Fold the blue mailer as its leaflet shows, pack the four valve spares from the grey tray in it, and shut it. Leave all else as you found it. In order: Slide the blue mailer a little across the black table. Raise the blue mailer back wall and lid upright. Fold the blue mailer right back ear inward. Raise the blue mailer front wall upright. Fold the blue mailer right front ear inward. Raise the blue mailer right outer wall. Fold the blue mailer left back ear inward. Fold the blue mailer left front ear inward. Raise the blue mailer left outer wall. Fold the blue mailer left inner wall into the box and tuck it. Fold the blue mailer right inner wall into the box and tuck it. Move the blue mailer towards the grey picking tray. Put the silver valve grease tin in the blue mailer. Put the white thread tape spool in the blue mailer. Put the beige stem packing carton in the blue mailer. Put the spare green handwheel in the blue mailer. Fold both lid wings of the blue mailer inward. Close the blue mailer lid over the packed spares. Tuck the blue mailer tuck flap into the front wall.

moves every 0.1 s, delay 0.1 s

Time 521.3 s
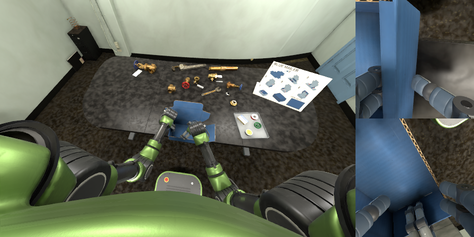C559 R516695338461592507449485415059t500461645i512538647m488538647e559653239 L486714352522597496404522518008t500503643i512478644m488479645e457651272

R469494527512484516500
R459498524509490516500
R452502522506496515500
R447504520504498515500
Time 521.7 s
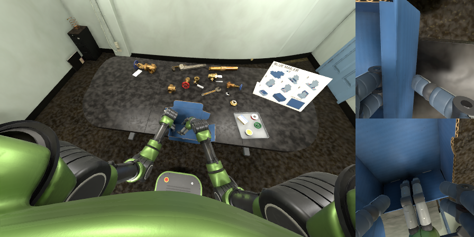C559 R505693347443582509470489405059t500461645i512538647m488538647e557653244 L486714352522597497404522518008t500503643i512478644m488479645e457651272

R454505516503500512500
R470503509502500508500
R485501504
hold
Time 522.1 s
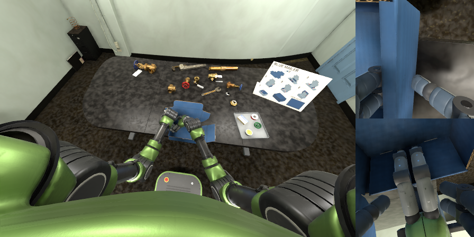C559 R492694352433574511472489405059t500461645i512538647m488538647e555652249 L486714352522597497404522518008t500503643i512478644m488479645e457651272

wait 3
Lt500484492i500517492m500521491
hold
R501499498
hold
hold
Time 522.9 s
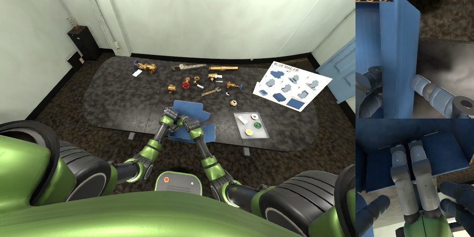C559 R491694352433573511472489405059t500461645i512538647m488538647e555652249 L486714352522597497404522518008t500503643i512478644m488479645e457651272

hold
R498504498500499500500
R496507498500498500500
R496510498
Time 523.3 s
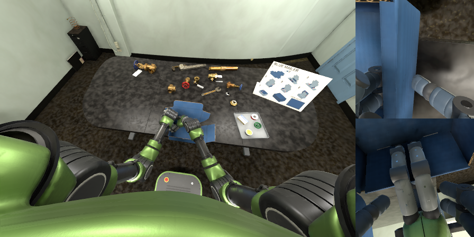C559 R491695352433573511473489404059t500461645i512538647m488538647e555652249 L486714352522598497404522518008t500503643i512478644m488479645e457651272

R498510498
R499510498
R500510497
R500511497
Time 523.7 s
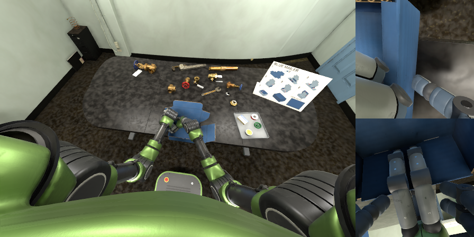C559 R490698352433573510474489404059t500461645i512538647m488538647e555652249 L486714352522598497404522518008t500504644i512479644m488480645e457651272

R500511497
R500509498
hold
hold
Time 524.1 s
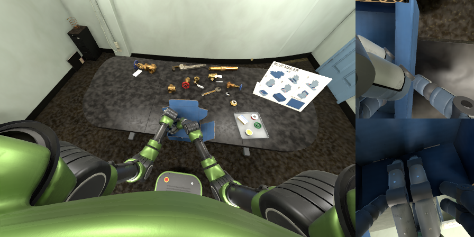C559 R490701351433573510474489404060t500461645i512538647m488538647e555652249 L486714352522598497404522518008t500504644i512480643m488480644e457651272

Rt500499500
R500500499
hold
R500499499i500501500
R500494499
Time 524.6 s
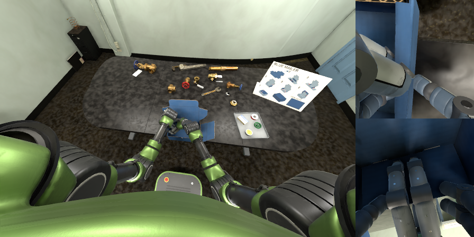C559 R490701351433573510474489404060t500461645i512538647m488538647e555652249 L486714352522598497404522518008t500504644i512480643m488480644e457651272

R500487499
R500482500
R500481500
R500486500
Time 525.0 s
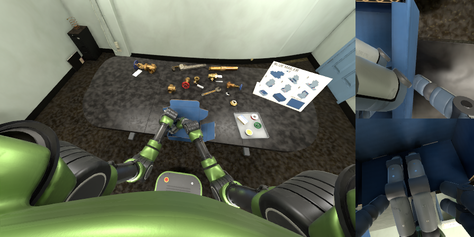C559 R490698351433573510474489404060t500460645i512538647m488538647e555652248 L486714352522598497404522518008t500504644i512479643m488480644e457651272

R500492499
hold
hold
R500499499
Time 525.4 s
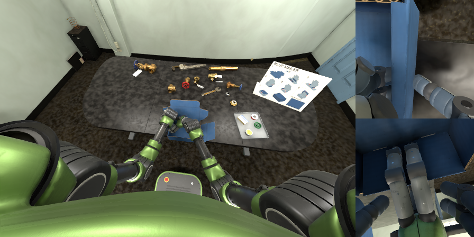C559 R490695351433573510474489404061t500460645i512538647m488538647e555652248 L486714352522598497404522518008t500504644i512479643m488480644e457651272

Lt500482490i500515494m500519493
R500500500500499500500
R498503502500497500500
R497505503500495500500
R498508503500495500500
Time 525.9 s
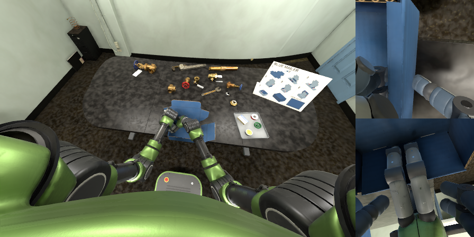C559 R490695351432573509476489404061t500460645i512538647m488538647e554652250 L486714352522598497404522518008t500504644i512479643m488480645e457651272

R499508501
R500509499
R500510498
R501512497
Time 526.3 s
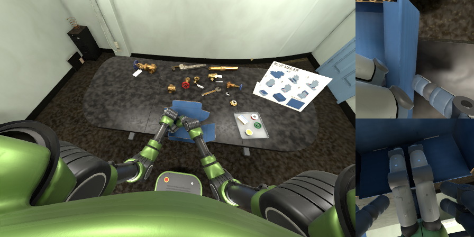C559 R489697352432573506479489403060t500461645i512538647m488538647e554652251 L486714352522598497404522518008t500504644i512479643m488480645e457651272

R501514496t500500501 L501501499499500500500t500484491m500520492
R501515496t500499501i500499500
hold
hold
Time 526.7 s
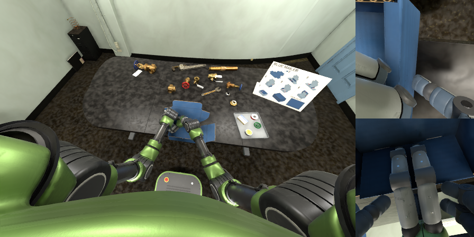C559 R489698353431572508480491403059t500463645i512540646m488538647e554652251 L486715353521598496404522518008t500504644i512479643m488480645e457651273

Rt500497501
Ri500497501
Rt500496501
R501512495
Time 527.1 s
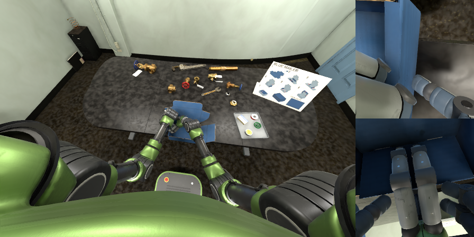C559 R489698353431572508480491402059t500463645i512539646m488538647e554652251 L486714353521598496404522518007t500504643i512479643m488480645e457651273

R501507495t500496501i500497502
R501501496t500496501 L500501500
R500493497i500497502
R499488498
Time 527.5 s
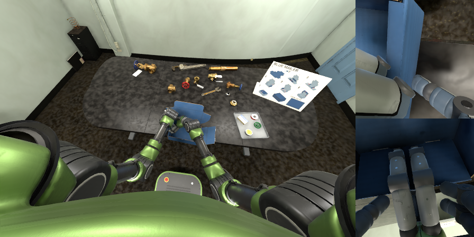C559 R489698352432573506480490402060t500460646i512537647m488538647e554652251 L486714353521598496404522518007t500503643i512479643m488479645e457651273

R499488499 Lt500485493m500521492
R500491499t500501499i500501499
Rt500502499i500502499
R500498499
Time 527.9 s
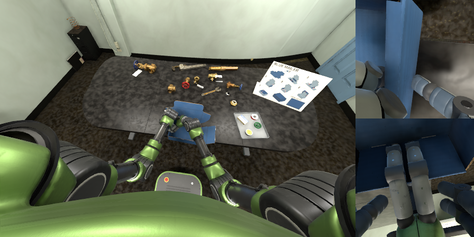C559 R489695351432573506479489403061t500459646i512536647m488538647e554652250 L486714352522598496404522518007t500503643i512479643m488479645e457651272

hold
hold
Lt500482492i500518492m500523491
R500500499500501500500
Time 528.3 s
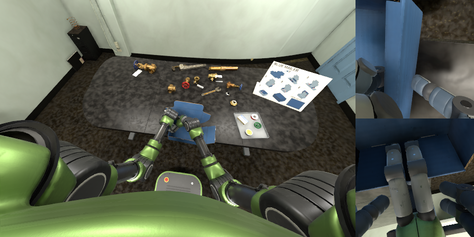C559 R489695351432573506479489403060t500461645i512538647m488538647e554652250 L486714352522598496404522518007t500503643i512479643m488479645e457651272

R500502500500505500500
R501505500500509500500
R501508500500508500500
R501509499
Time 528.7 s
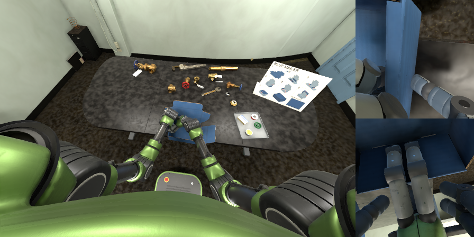C559 R489695352432573509475488404060t500461645i512538647m488538647e554652249 L486714352522598496404522518006t500502644i512479643m488480645e457651272

R501510498
R501510497
R501512497
R500511497
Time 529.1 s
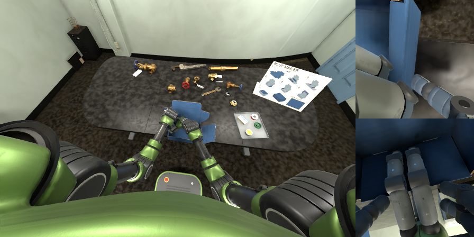C559 R490698352433573512471489405060t500461645i512538647m488538647e555652248 L486714352522598496404522518006t500503644i512480643m488480645e457651272

R500509498 Lt500481490
hold
Ri500501500
hold
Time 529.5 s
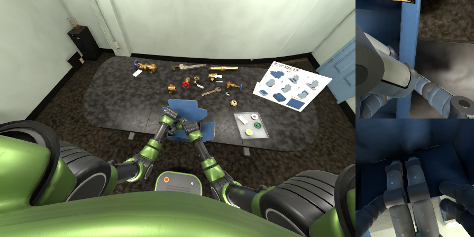C559 R490701351433573512471488405060t500461645i512537647m488538647e555652248 L486714352522598496404522518006t500503645i512481643m488481645e457651272

hold
R500494499
R500487499i500501500
R500482499
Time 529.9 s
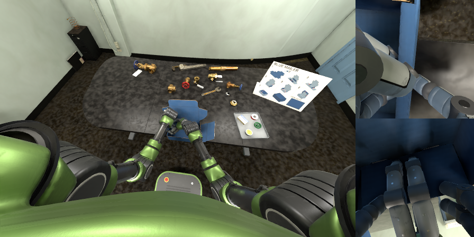C559 R490700351433573512471488405060t500461645i512538647m488538647e555652248 L486714352522598496404522518006t500503645i512481643m488481645e457651272

R500481499i500501500
R500486499
R500491500 Lt500480489
hold
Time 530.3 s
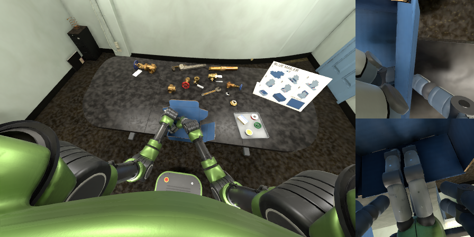C559 R490695351433573512471488405060t500461645i512538647m488538647e555652248 L486714352522598496404522518006t500503645i512481643m488481645e457651272

hold
hold
Li500516494m500521492
R500500499
R498502502500496500500
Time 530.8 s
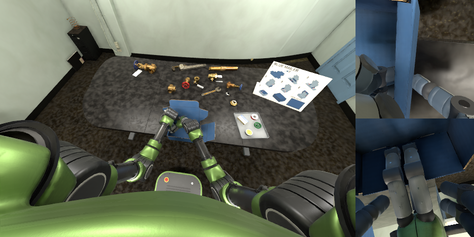C559 R490695351433573512471488405060t500461645i512538647m488538647e555652248 L486714352522598496404522518006t500503645i512481643m488481645e457651272

R497505504500492500500
R497508504500492500500
R499510501
R499510499
